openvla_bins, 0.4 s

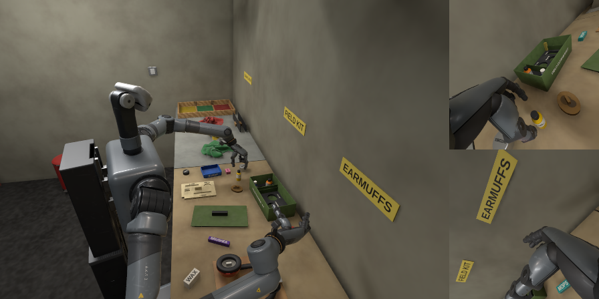R 226 217 852, 10 -51 85, 93 34 10, 96, tips 17 -13 122, 29 106 123, 6 107 125, -18 107 121. L 91 98 1503, -4 94 33, -96 -13 24, 36, tips 16 -10 123, 27 -82 125, 6 -44 75, -13 -40 67. Base. Camera 1709, -1 -88 -48

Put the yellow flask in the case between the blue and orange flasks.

128 128 128 128 128 128 255 128 128 128 128 128 128 128 128 128 128 128 128 127 134 130 128 128 128 81 128 122 128 127 132 128 128 128 128 128 128 128 128 128 128
